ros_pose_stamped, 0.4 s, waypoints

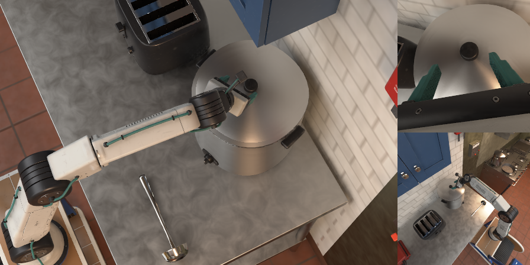R 954 3 404, 60 34 -72, 49 -87 0, 80. Camera 552 -636 2069, 14 32 -94, 90 -44 -2
pose: {position: {x: 0.9535, y: 0.0034, z: 0.4045}, orientation: {x: -0.897, y: -0.234, z: -0.361, w: 0.097}}
gripper: {position: 0.0800}

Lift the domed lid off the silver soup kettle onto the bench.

pose: {position: {x: 0.9641, y: 0.0057, z: 0.3905}, orientation: {x: -0.897, y: -0.234, z: -0.361, w: 0.097}}
